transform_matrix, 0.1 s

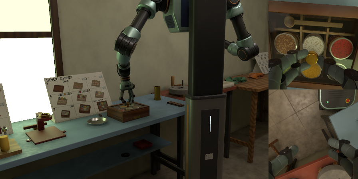R 331 -298 243, 0 0 -100, 0 100 0, 53, tips 0 -36 146, 12 35 147, -12 35 147. L 219 372 89, 0 -4 -100, -44 90 -4, 12, tips 0 14 145, 12 -17 146, -12 -12 146. Base. Camera -1278 659 486, 96 -22 -20, -23 -97 -3
right matrix: -1.000 0.003 0.004 0.331 0.003 1.000 -0.002 -0.298 -0.004 -0.002 -1.000 0.243; gripper: 0.053; thumb: 0.000 -0.036 0.146; index: 0.012 0.035 0.147; middle: -0.012 0.035 0.147
left matrix: -0.900 -0.436 0.004 0.219 -0.436 0.899 -0.042 0.372 0.015 -0.039 -0.999 0.089; gripper: 0.012; thumb: 0.000 0.014 0.145; index: 0.012 -0.017 0.146; middle: -0.012 -0.012 0.146
base: 0.000 0.000 0.000

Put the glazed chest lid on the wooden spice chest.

right gripper: 0.054; middle: -0.012 0.034 0.147
left matrix: -0.900 -0.436 0.003 0.218 -0.435 0.899 -0.041 0.372 0.015 -0.038 -0.999 0.098; gripper: 0.015; thumb: 0.000 0.016 0.145; index: 0.012 -0.019 0.146; middle: -0.012 -0.014 0.146
